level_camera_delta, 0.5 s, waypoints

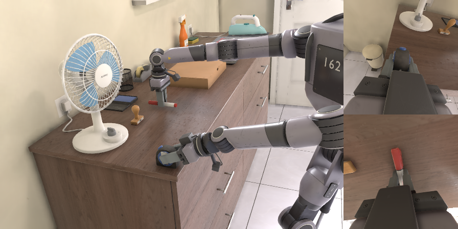R -92 578 1311, 0 100 1, 42 -1 91, 16. L -63 568 872, -81 44 38, 42 -1 91, 36. Camera 1454, -4 44 90, 100 9 0

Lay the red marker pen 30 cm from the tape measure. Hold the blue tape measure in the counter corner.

R554469441499499500484 L500500500500500499490
